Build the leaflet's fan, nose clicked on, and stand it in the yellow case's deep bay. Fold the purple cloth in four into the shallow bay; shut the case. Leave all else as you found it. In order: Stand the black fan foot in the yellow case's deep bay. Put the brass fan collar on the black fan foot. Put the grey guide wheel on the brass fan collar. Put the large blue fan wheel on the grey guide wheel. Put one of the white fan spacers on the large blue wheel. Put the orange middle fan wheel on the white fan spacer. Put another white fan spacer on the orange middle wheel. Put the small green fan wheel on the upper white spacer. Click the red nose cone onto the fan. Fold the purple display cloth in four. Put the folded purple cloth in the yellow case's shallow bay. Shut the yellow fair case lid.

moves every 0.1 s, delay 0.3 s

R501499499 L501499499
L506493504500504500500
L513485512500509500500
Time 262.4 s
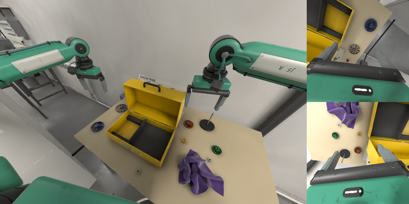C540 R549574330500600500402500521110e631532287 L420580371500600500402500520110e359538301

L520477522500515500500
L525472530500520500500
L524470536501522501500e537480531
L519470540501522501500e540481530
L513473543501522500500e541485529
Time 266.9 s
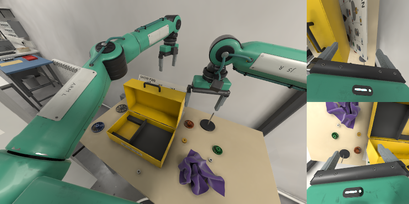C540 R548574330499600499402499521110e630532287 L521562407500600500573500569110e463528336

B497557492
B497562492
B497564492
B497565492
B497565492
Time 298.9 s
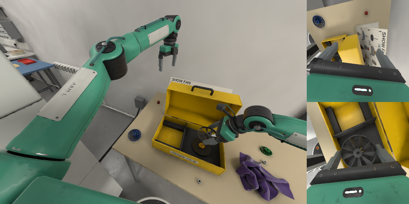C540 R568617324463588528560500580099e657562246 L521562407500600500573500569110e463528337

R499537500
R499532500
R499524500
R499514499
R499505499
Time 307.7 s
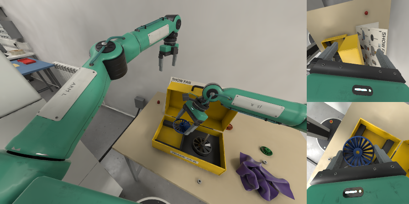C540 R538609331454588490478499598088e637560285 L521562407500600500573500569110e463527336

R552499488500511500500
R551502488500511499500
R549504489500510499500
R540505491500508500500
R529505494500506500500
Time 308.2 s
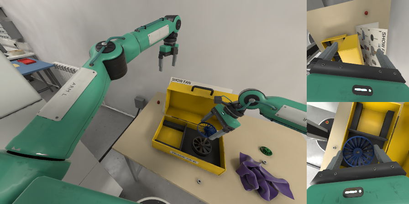C540 R567608324453588501501500600088e653560257 L521562407500600500573500569110e463528337

R515503497
hold
hold
hold
hold
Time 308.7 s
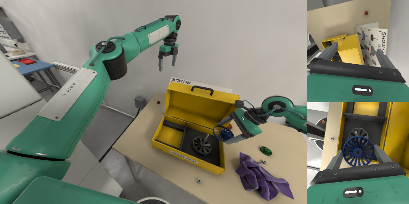C540 R583610321453588506512500599088e659562239 L521562408500600500573500569110e463528337

hold
R498498499
R497498499
hold
hold
hold
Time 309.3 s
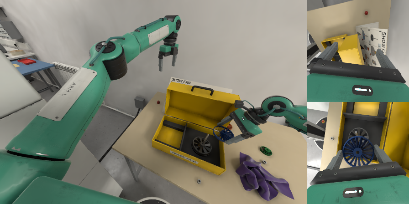C540 R583610321453588506512500599088e659562239 L521562407500600500573500569110e463528337

R489500501e498496511
R478502503e495498519
R472502504
R472502503
R478503501
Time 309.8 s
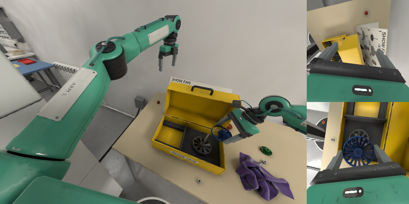C540 R580610322453588506512500599088e658561241 L521562408500600500573500569110e463528337

R484505500
R490507500
R495507499
R498507499
R499507499
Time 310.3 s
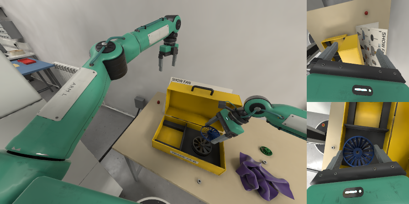C540 R569613323453588506512500599088e656562250 L521562407500600500573500569110e463528337

hold
hold
hold
R499510500
R499523500
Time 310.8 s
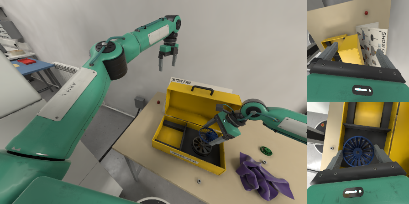C540 R568617323453588506512500599088e656563251 L521562407500600500573500569110e463528337

R499531500
R499533500e499509503
R499530500e499508503
R499525500e498508504
R500518500
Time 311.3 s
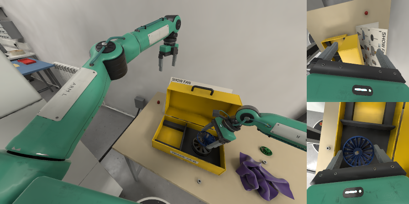C540 R568627323453588505511500599088e655566251 L521562407500600500573500569110e463528337

R500511500
R499505500
hold
hold
R499503500500501499516
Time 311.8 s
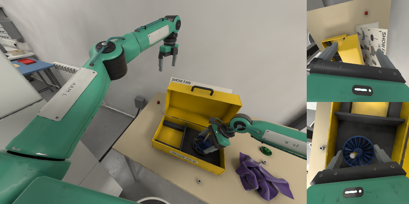C540 R568638324453588506511500599088e655570252 L521562408500600500573500569110e463528337

hold
hold
hold
R500496498
R505486497500500500500
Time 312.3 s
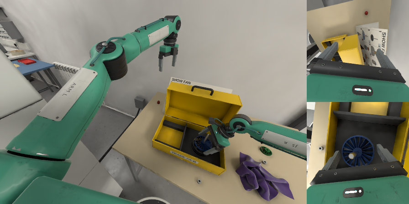C540 R568639324454588506512500599104e655570252 L521562408500600500573500569110e463528337

R512475497500500500492
R525474494
R536480491500499500480
R544492489
R547503489499500500487
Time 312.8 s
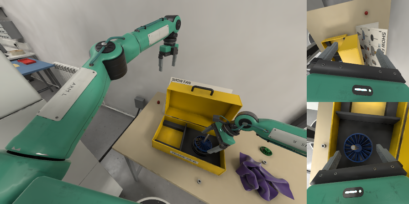C540 R572632323454588506512500599096e656568249 L521562407500600500573500569110e463528337

R549508491
R550509492500500500487
R550509492
R550507492500500500487
R550506491
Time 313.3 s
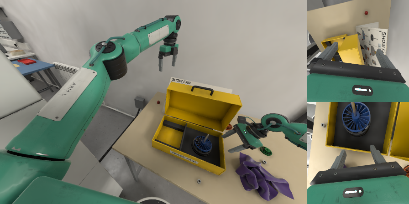C540 R598631318453588505512500599060e660566232 L521562408500600500573500569110e463528337

R550505491500501499494
R550505491
R549507490500500500500
R547511487
R543515486
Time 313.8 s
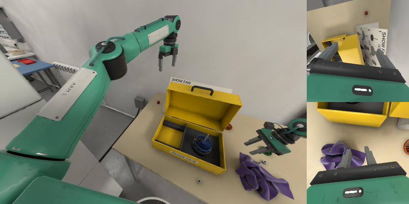C540 R627635313453588506513500599038e660565220 L521562408500600500573500569110e463528337

R533518488
R521517491
R510510495e501499504
hold
hold
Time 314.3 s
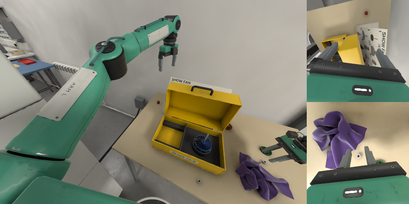C540 R650644306453588506512500599038e660565216 L521562408500600500573500569110e463528337

hold
R500507498
R502517496
R502521497
R500521499
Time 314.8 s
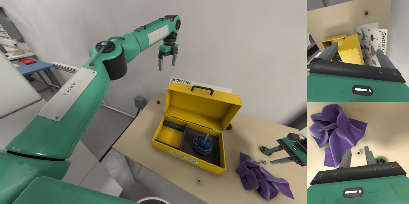C540 R651645306453588506512500599038e660564216 L521562408500600500573500569110e463528337

R499516499
R499511498
hold
R499500500
R499499500500500500462
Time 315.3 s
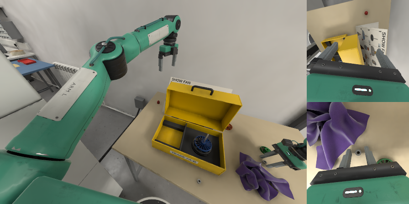C540 R652656304453588505512500599038e660567218 L521562408500600500573500569110e463528337

hold
hold
hold
hold
hold
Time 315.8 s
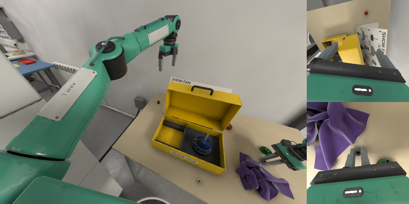C540 R652657305453588506512500599016e660567219 L521562408500600500573500569110e463528337

R498487499
R497473499
R491464503
R483461507
R471465510
R463471510500500500500
R457477509
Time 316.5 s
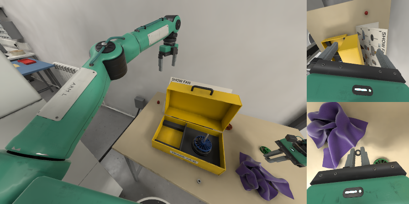C540 R650646306453588506512500599016e660565216 L521562408500600500573500569110e463528337

R454481507
R452482507500500500500
R452483507e501498514
R452483507e500498517
R453483507e500499519
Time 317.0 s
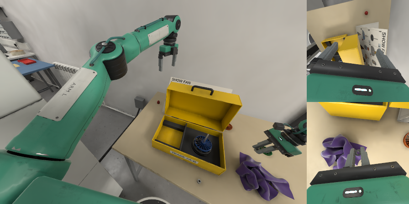C540 R628632311454588506513500599016e660564216 L521562408500600500573500569110e463528337

R453483507
R454482508
R453481508
R453480508501500500500
R454480509
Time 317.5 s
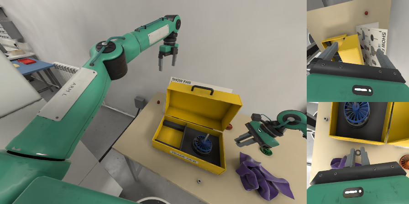C540 R605624316454588506512500599016e660563225 L521562408500600500573500569110e463528337

R457480509
R466482507e494493529
R475486505500500500500e495495521
R486492502e497497513
Re498500506
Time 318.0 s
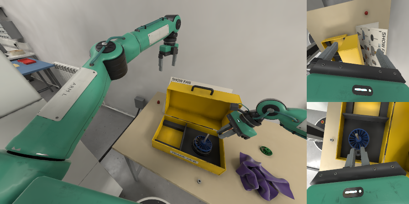C540 R579613322454588506512500599016e658562241 L521562408500600500573500569110e463528336

hold
hold
R490500501
R482502502
R483505501
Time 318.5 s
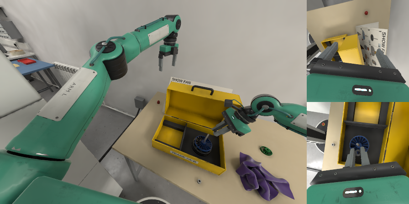C540 R574610323454588506512500599016e657561246 L521562407500600500573500569110e463528337

R489507500
R495507499
R498506498
R498506499
R499506499
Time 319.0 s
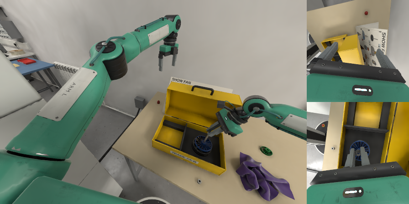C540 R568613323454588506512500599016e656562251 L521562407500600500573500569110e463527336

R499503499
R499501499
hold
hold
R499512500
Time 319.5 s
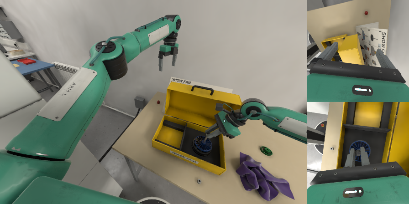C540 R568616323454588506512500599016e656563251 L521562407500600500573500569110e463527336

R499526500
R499532500
R499530499
R499522499e498505504
R499514499
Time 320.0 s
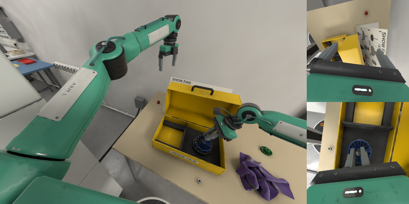C540 R568624323453588506512500599016e655565251 L521562407500600500573500569110e463527337

R499506500
hold
hold
hold
R499502499500500500516
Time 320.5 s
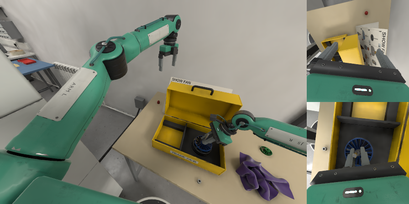C540 R568633324453588506512500599016e655568252 L521562408500600500573500569110e463528337

hold
hold
hold
R502492498
R508480498
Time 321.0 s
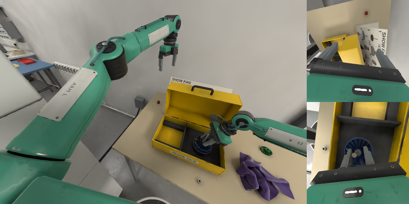C540 R568633323453588506512500599032e655568252 L521562408500600500573500569110e464528336

R518475496500500500507
R529478492
R539488489500500500516
R545501490
R547509495500500500510
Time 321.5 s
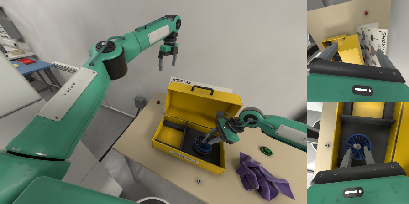C540 R574626322453588506512500599039e657566248 L521562407500600500573500569110e463527336

R548511502
R547510509500500499511e501500493
R545510516e499499506
R542509524500500500511
R537509531
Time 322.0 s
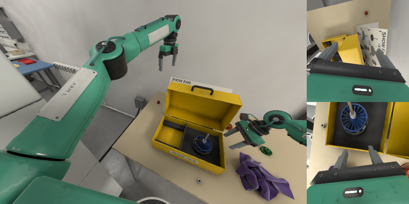C540 R600628320453588506512500599069e660565232 L521562408500600500573500569110e463528337

R531510536500500499508
R525510542500500499500
R520510545500500499503
R516511546
R515513546e480508549
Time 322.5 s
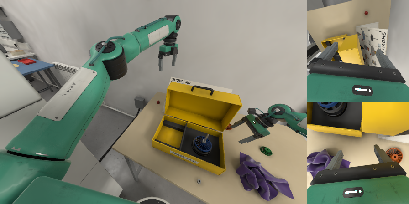C540 R621634336453588506512500599089e658567240 L521562408500600500573500569110e463528337

R517514545
R517513539
R514512529
R509507517501500500500
R503502507
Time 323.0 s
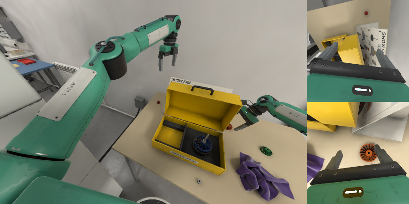C540 R632642361453588505512500599092e649572264 L521562407500600500573500569110e463527336

hold
hold
R498499499
hold
R498501499
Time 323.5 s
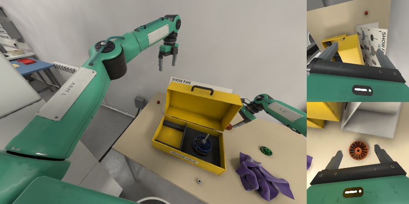C540 R636645367453588506512500599092e643575274 L521562407500600500573500569110e463527336

R497508498
R496516498
R496521498499500499500
R497522499
R498518499
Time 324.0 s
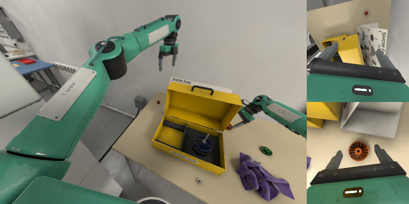C540 R636648367453588506512500599092e643576274 L521562407500600500573500569110e463527336

R499511499
R499504499
hold
R499500499500500500500
R499500499500500500460
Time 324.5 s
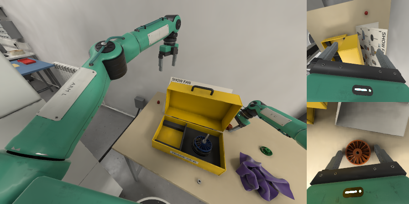C540 R635657367454588505512500599092e640581276 L521562407500600500573500569110e463527336

R498500499500500500460
R498500498500500500460
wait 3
R498500499500500500460
R499500500499500500490
R499500500500500500490
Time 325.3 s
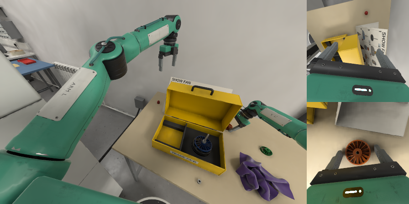C540 R635657367453588506512500599083e640581276 L521562407500600500573500569110e463527336

R498500499500500499490
R498500499
hold
hold
hold
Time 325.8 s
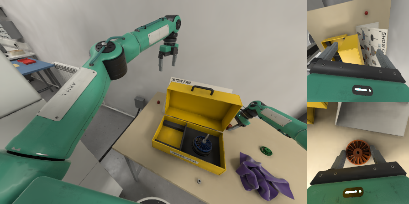C540 R635657367454588506512500599069e641581276 L521562407500600500573500569110e463528337

hold
R498488499
R498475496
R497466486
R494464474
R491468464
R488472459e521484462
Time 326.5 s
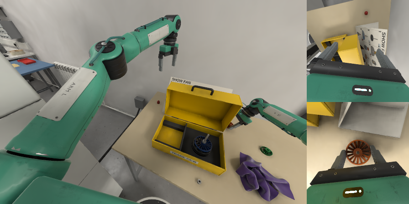C540 R634651366454589505512500599069e642578274 L521562407500600500573500569110e463527336

R485475458e518485462
R481476458e515487462
R477478459
R474479461
R471479463
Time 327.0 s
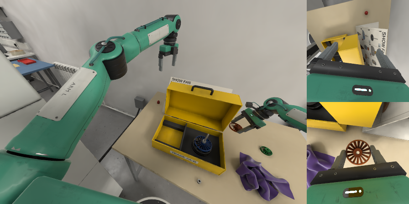C540 R628635346454589506512500599069e654569253 L521562407500600500573500569110e463527337

R467480465
R463481469500500500500
R460481473
R458480480
R457478487
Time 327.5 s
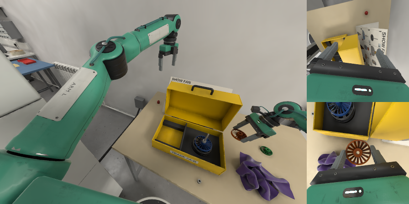C540 R613624327454589506512500599069e659564234 L521561408500600500573500569110e463527337

R455478495e498495517
R456481501e496494526
R463486505
R473491505500500500500
R486495503
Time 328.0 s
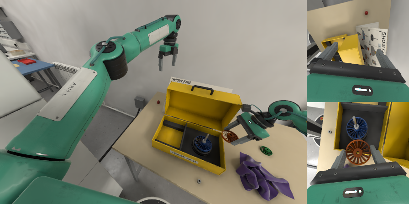C540 R590614320454588506512500599069e660562233 L521562408500600500573500569110e463528337

R495498500
hold
hold
R489499500
R479500502
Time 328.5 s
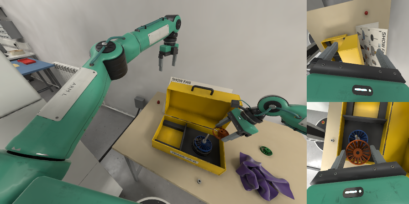C540 R580610322454588506512500599069e658561242 L521562407500600500573500569110e463528336

R474501503
R475502502
R482503500
R489505500
R494506499
